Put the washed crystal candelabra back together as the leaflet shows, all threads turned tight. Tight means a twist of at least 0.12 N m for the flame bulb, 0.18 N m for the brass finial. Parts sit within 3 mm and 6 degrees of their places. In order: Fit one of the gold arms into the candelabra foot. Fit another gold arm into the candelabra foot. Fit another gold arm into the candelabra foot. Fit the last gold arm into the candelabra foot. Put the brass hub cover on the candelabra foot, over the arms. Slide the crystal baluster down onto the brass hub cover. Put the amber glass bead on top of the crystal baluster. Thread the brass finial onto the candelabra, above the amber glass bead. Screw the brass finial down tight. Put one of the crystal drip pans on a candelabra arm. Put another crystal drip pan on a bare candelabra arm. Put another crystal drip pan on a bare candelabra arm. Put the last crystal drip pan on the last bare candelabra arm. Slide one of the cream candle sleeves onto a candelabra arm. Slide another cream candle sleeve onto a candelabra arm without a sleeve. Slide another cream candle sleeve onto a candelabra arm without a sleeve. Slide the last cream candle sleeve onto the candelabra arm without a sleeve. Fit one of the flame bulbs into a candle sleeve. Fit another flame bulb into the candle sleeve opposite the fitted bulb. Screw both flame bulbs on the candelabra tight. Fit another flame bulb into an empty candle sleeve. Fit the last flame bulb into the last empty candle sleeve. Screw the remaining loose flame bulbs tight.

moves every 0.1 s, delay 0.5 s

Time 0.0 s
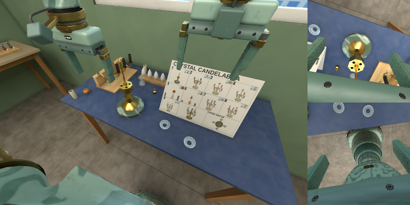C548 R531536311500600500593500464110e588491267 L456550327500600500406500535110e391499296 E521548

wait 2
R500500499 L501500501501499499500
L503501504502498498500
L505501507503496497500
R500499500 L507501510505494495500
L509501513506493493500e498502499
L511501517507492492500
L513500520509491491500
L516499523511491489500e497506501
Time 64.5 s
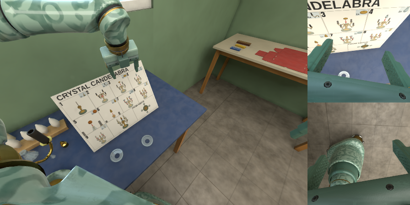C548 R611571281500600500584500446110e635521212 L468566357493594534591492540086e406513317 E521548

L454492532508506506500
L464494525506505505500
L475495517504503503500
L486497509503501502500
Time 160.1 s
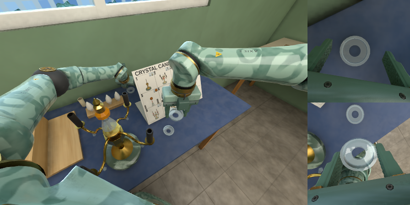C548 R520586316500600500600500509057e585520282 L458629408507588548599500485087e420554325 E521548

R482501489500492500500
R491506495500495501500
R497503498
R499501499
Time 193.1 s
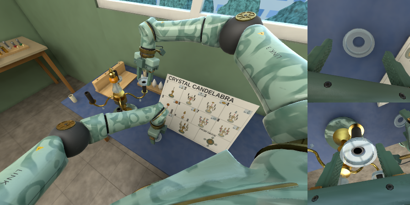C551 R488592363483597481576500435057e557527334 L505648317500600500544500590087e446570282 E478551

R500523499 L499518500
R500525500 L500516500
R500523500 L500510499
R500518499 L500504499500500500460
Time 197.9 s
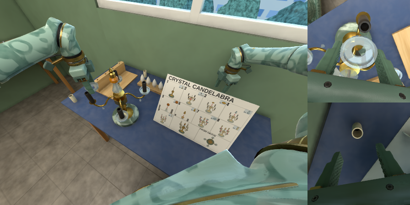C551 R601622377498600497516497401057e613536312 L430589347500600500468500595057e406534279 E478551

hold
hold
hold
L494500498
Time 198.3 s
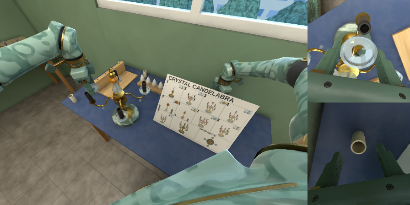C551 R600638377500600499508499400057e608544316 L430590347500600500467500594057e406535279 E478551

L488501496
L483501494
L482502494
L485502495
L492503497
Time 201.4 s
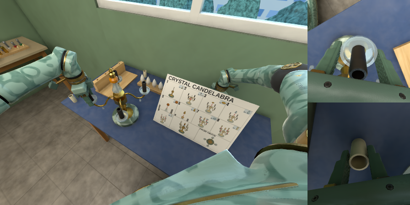C551 R601648377500600500508500400027e603551318 L421608345500600500467500594057e402545276 E478551

R500498499
R500489500
R500477500500499500500 L500498499
R500461499500495500500 L500490499
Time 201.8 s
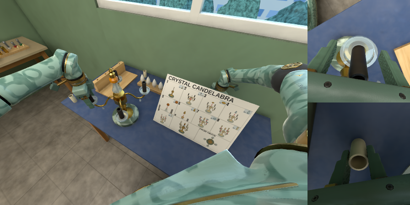C551 R601648377500600500508500400027e604551318 L421609345500600500467500594073e402546276 E478551

R500450498500492500500 L500481499
R500445499499490500500 L500472499
R500443499499489500500 L500466499
R500443499499488500500 L499463498500503500500
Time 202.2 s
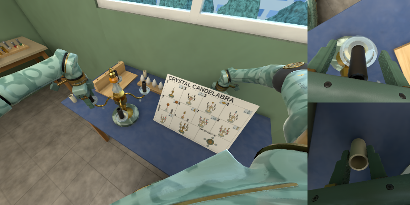C551 R601646377500600500508500400027e604549318 L421609345500600500467500594073e402546276 E478551

R499442499499488500500 L497464494500506500485
R495443498499488500500 L489476480500512500500
R489444496500487500500 L479490466500518500500
R480446492500486500500 L473499457500520500500
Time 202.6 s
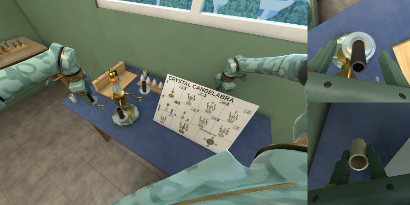C551 R601627377500600501518501402027e612539313 L421602345500600500467500594073e401542276 E478551

R472451489499485500500e500484496 L473504454499519500500
R464460486499485500500e498484500 L475507455499519500500e468505460
R457468484499485500500 L477509460499519500500
R451478482499486500500 L483515471499516500500
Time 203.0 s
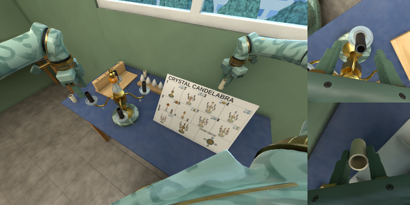C551 R600604377500600500534500406027e617532308 L419589342500600501476499597058e397534273 E478551

R448484481499487500500 L491517485500511500500
R447491481499488500500 L497512495500506500500
R446493480500488500500
R447494480500489501500 L500500499
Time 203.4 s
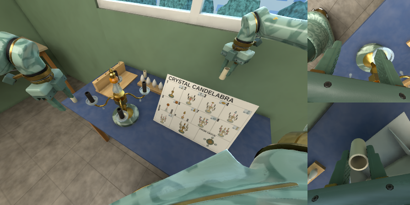C551 R590584373500600501553501415027e618526306 L409590324500600501504499600058e382534257 E478551

R446493480500489501500
R446493480499489501500e475487518
R446494480499488501500e471487519
R445493480500488501500e468487519
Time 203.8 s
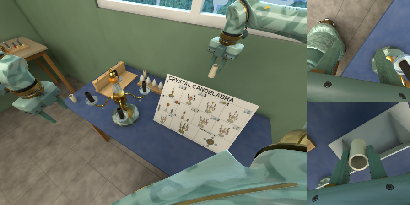C551 R568577365501600500568500427027e615522309 L405596316500600501521499598058e377537249 E478551

R445493480500488501500
R446493480500489501500
R446494480499489500500
R445494480500488500500
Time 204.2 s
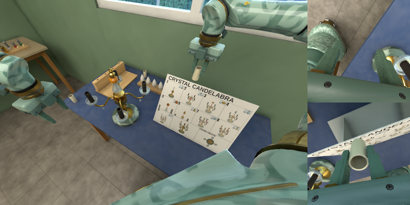C551 R546574357501600500579500438027e606518316 L405596316500600500521500598058e377537249 E478551

R445494480500488501500
R446494480500489501500
R445493480499488501500
R445493480499488501500
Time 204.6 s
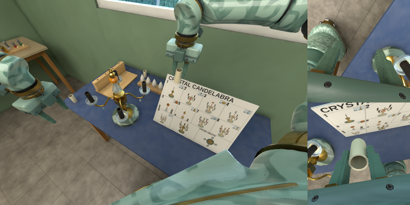C551 R524571349500600500588500453027e592513323 L405596316500600500521500598058e377537249 E478551

R445495480500488501500 L500500500
R445498479500488501500
R447504480500487501500
R454519483500486501500
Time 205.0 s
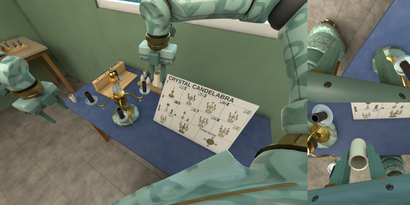C551 R502569341501600501595499468027e573509329 L405596316500600500521500598058e377537249 E478551

R464532487500485501500
R479534493500488501500
R491526497500492501500
R498517498
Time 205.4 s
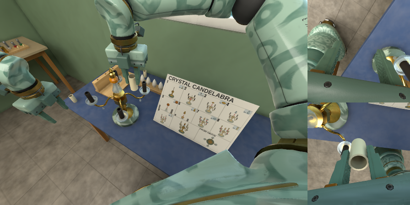C551 R479567332501600500599499484027e551507329 L405596316500600500521500598058e377537249 E478551

R500508499
hold
R500500500500499500500
R500500499
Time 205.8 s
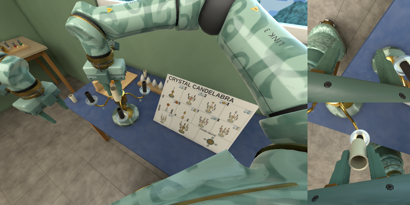C551 R465577327501600500600499504027e537513328 L405596316500600500521500598058e377537249 E478551

hold
hold
hold
R500499500
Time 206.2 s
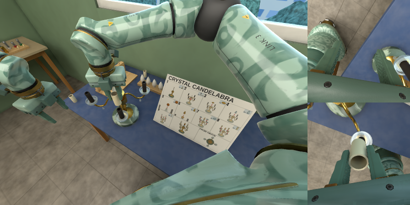C551 R464582327500600500600500507027e536516329 L405596316500600500521500598058e377537249 E478551

R500499499
R502501492
R503503485500500501500
R503504485
R503503490
R502502495
R501501498500500500500
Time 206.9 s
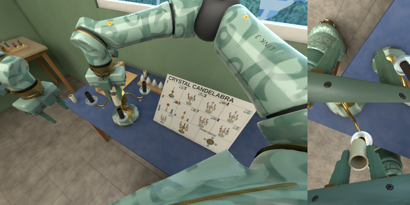C551 R464582327500600500600500508027e535516329 L405596316500600500521500598058e377537249 E478551

hold
hold
hold
hold
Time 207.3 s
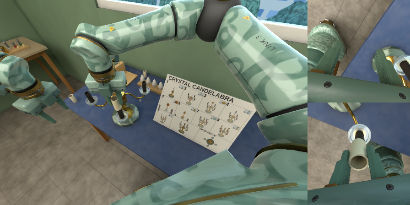C551 R465584322499600500600500508027e536516329 L405596316500600500521500598058e377537249 E478551

hold
R500501499
R500502499
R500504499
R500504500
R501504500
hold
R500501499
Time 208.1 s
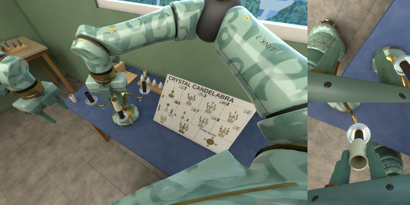C551 R465584321500600500600500508027e536517329 L405596316500600500521500598058e377537249 E478551

hold
hold
hold
hold
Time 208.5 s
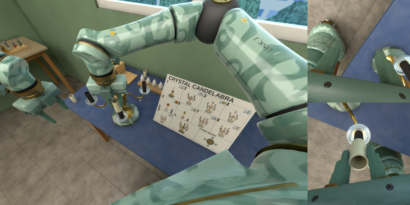C551 R465586321500600500600500508027e536518330 L405596316500600500521500598058e377537249 E478551

hold
R501499499
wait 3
R500510499
R500521499
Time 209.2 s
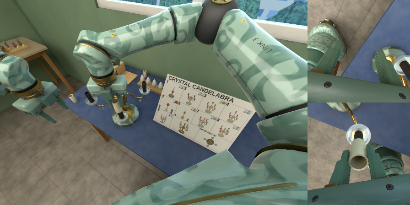C551 R465586321500600500600500508027e536518330 L405596316500600500521500598058e377537249 E478551

R500528500
R501528500
R501522500
R500513499
R500506499
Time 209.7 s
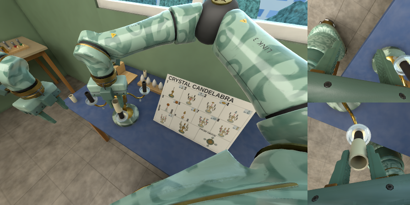C551 R465588321500600500600500508027e536519330 L405596316500600500521500598058e377537249 E478551

R500502499500500500514
hold
hold
hold
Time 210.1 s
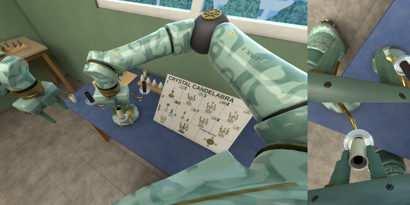C551 R465599321500600500600500508027e535525331 L405596316500600500521500598058e377537249 E478551

hold
hold
R501497500
R501488500
